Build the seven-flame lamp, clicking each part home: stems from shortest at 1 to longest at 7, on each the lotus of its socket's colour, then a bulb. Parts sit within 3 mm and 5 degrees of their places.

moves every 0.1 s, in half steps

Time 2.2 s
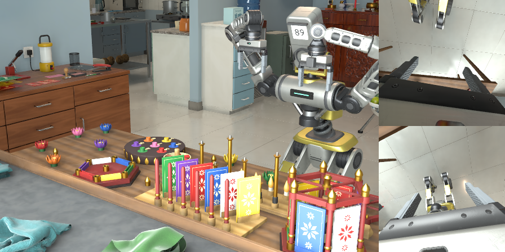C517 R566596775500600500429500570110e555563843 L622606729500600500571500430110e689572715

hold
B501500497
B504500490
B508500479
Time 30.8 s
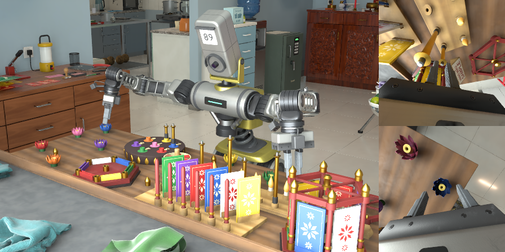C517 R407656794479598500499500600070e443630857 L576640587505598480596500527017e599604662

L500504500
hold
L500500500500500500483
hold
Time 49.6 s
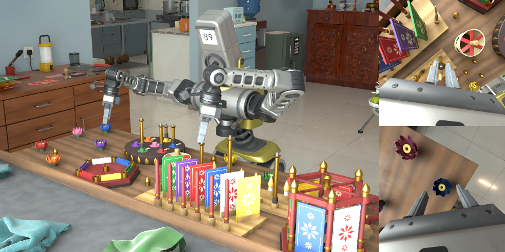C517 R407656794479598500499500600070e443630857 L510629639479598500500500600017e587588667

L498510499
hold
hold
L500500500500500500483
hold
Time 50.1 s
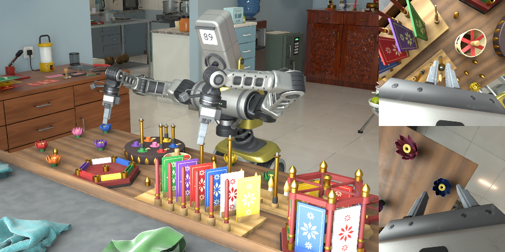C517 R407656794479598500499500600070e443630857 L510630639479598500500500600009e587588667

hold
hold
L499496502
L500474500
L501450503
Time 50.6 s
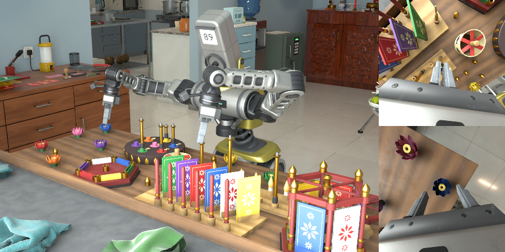C517 R407656794479598500499500600070e443630857 L510628639479598500500500600006e586587667

L504430518
L506422536e500464523
L499418557
L489420571
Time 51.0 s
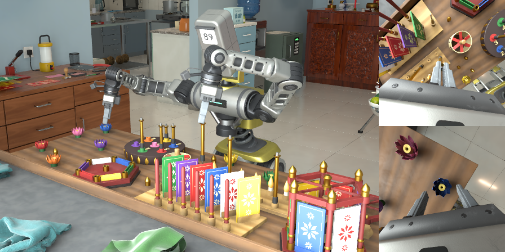C517 R407656794479598500499500600070e443630857 L510612646479598500499500600006e586581671

L480428580
L469434585
L460442588
L451452589e459462538
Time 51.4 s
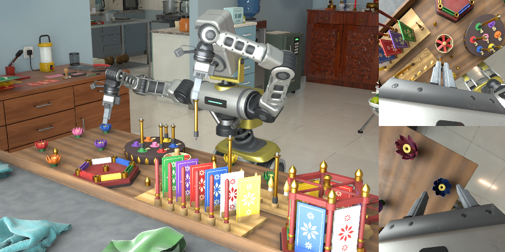C517 R407656794479598500499500600070e443630857 L504597664479598499499500600006e580573678

L445462588e451464542
L438468588e445470542
L434478587e439476540
L431488586e436480543
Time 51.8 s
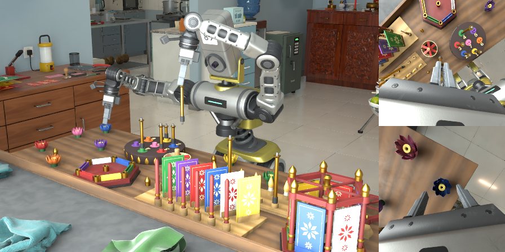C517 R407656794479598500499500600070e443630857 L493591681480598499499500600006e569566687

L425496583e431486543
L424504581e427492544
L421514578500500500500e426500546
L421524576e426506546
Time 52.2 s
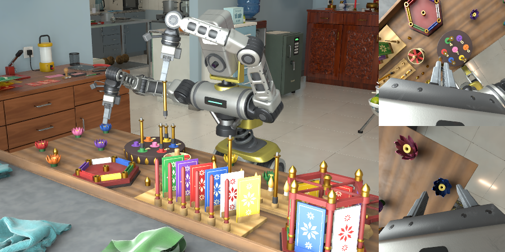C517 R407656794479598500499500600070e443630857 L475591701480598499499500600006e553564697

L421534571e429512544
L423542566
L425552560
L429564555
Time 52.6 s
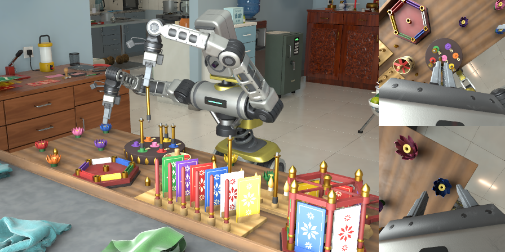C517 R407656794479598500499500600070e443630857 L458600716480598499499500600006e538568706

L437572545
L450574533
L467564520501500503500
L482548508
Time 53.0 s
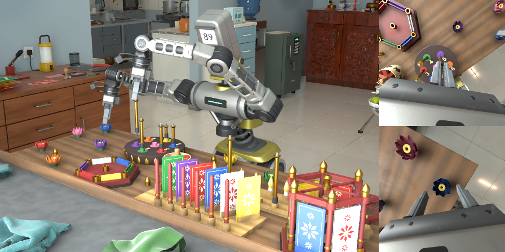C517 R407656794479598500499500600070e443630857 L447615723479598500500500600006e529574710

L493526502
hold
hold
hold
hold
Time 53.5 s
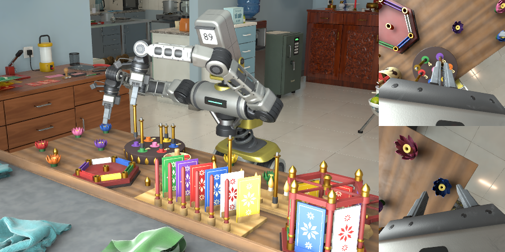C517 R407656794479598500499500600070e443630857 L447619724479598500499500600006e528575709

L503508499
L503516497
L501522496
L501522498
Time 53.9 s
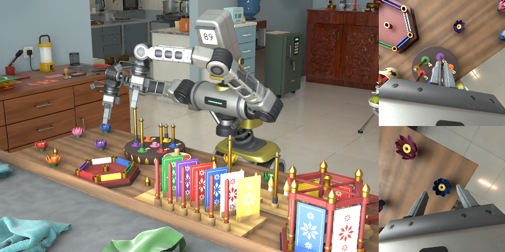C517 R407656794479598500499500600070e443630857 L447622723479598500500500600006e529575708

L500526500e501500498
L500530500
L500532500
L500540500
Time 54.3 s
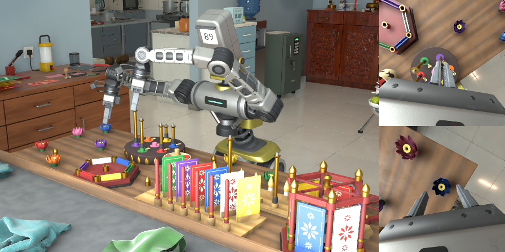C517 R408656795479598500499500600070e443630857 L447625723477597500499500600006e529575707

L500542500
hold
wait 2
L500520500
L500504500
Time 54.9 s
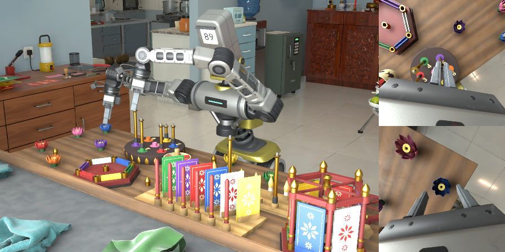C517 R408656795479598500499500600070e443630857 L447625723477597500499500600006e529575707

L500500500
L501500498499500497511
hold
L502500501
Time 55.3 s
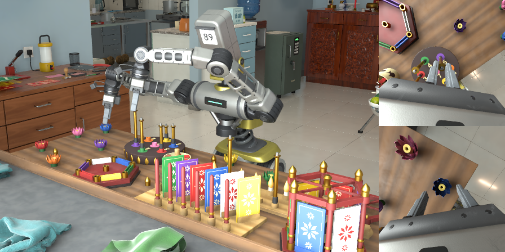C517 R407656794479598500499500600070e443630857 L447625723479598500499500600017e529576707

hold
L500496500
L500484500
L505472498
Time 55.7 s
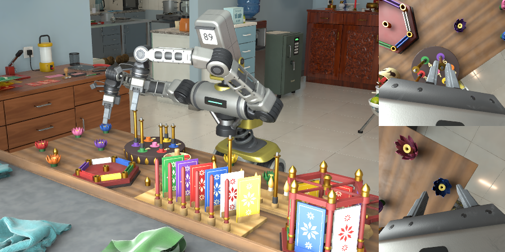C517 R407656794479598500499500600070e443630857 L447623723479598500499500600017e529575708

L518468485
L536468466501498503500
L554474445
L568480431499496502500e577472447
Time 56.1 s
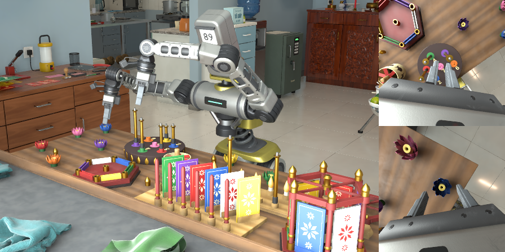C517 R407656794479598500499500600070e443630857 L454617716478598500498500600017e536571702

L575486423499496502500e585474448
L577488422501496503500
L577492422501496503500
L575494421499496504500
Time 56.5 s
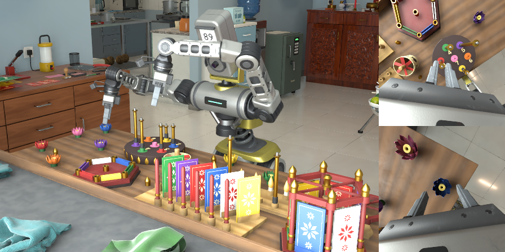C517 R407656794479598500499500600070e443630857 L470614700476597499495500600017e555567690

L575494421499496504500
L575494421499494502500e582508466
L575496421499494502500e580512472
L575498421499494504500e580518472
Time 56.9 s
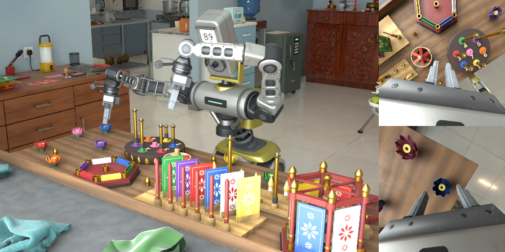C517 R407656794479598500499500600070e443630857 L487613683473596498492500600017e573569682

L576498419499494504500e578524473
L575498421499494504500
L575498421499496502500e567544469
L576500419499494502500
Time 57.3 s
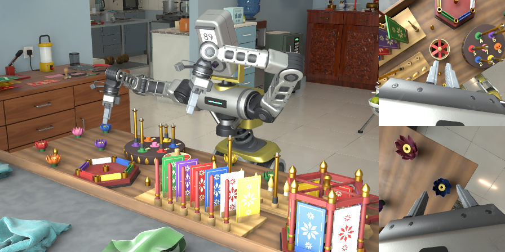C517 R407656794479598500499500600070e443630857 L503612665470595496488500599017e589577675

L576502419499494504500
L575500421499494504500
L574500420499494504500e549548484
L574502420499494504500
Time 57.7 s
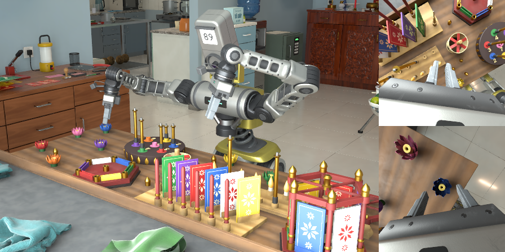C517 R407656794479598500499500600070e443630857 L519612648467594494483500599017e602586671

L576504419499494504500
L576502419499494504500
L574504420
L574506420499496502500
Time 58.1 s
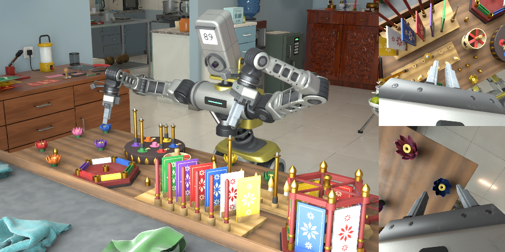C517 R407656794479598500499500600070e443630857 L536613630465593493480500598017e609594670

L574506420499494504500e515514501
L574506420499494504500
L574506420499496504500
L574510420499496502500
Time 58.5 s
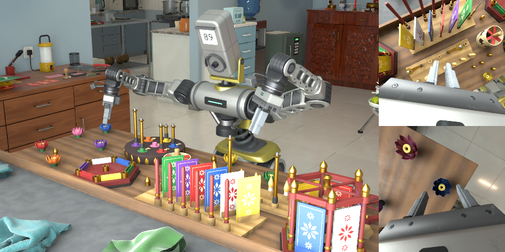C517 R407656794479598500499500600070e443630857 L552615613462592491476499597017e610597669

L568514423497496501500
L559516430497496501500
L544516448
L527516467
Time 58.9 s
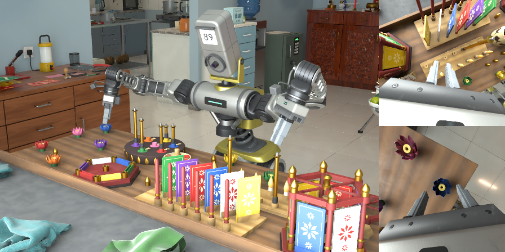C517 R407656794479598500499500600070e443630857 L565618598461592490474499597017e605598667

L510510484
hold
hold
hold
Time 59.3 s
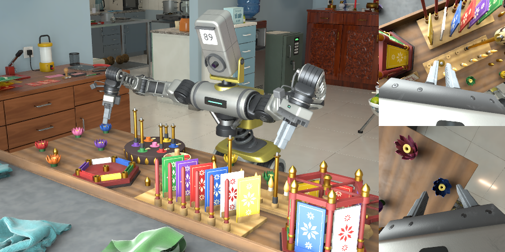C517 R407656794479598500499500600070e443630857 L566619596461592490474500597017e604598666

hold
L492516497499498502500
L486528497
L486528497
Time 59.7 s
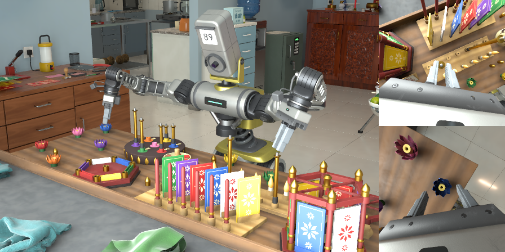C517 R407656794479598500499500600070e443630857 L565622596461591489473500596017e605600666

L490518498
hold
L500504500
hold
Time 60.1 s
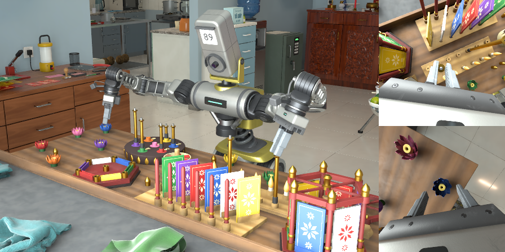C517 R407656794479598500499500600070e443630857 L563625596461591489473500596017e606601666

L500500500500500500483
hold
hold
hold
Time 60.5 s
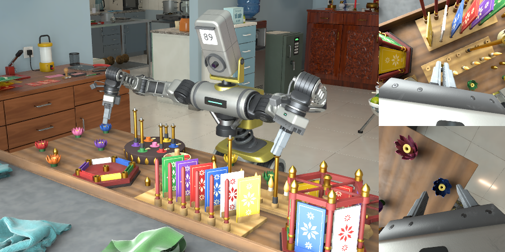C517 R407656794479598500499500600070e443630857 L563625596461591489473500596006e606601666

L500486500
L500462500
L490446509
L473446527501500498500e488468509
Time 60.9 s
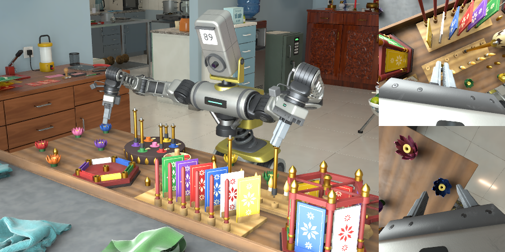C517 R407656794479598500499500600070e443630857 L562617597461591489473500596006e603598666

L456454546e509474516
L441464568501500498500
L435474581501500498500
L433478586501498498500
